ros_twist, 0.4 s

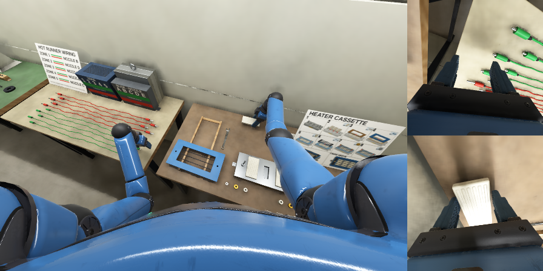R 657 -399 28, 7 18 -98, -92 39 0, 65. L 498 322 63, 19 -3 -98, 16 99 0, 62. Base. Camera 99 -5 776, 53 -4 -85, -7 -100 0

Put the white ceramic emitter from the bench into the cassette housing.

right_twist: {linear: {x: 0.001, y: -0.001, z: 0.011}, angular: {x: 0.00, y: 0.00, z: 0.00}}
right_gripper: {position: 0.046}
left_twist: {linear: {x: 0.001, y: 0.000, z: 0.011}, angular: {x: 0.00, y: 0.00, z: 0.00}}
left_gripper: {position: 0.062}
cmd_vel: {linear: {x: 0.000, y: 0.000}, angular: {z: 0.000}}
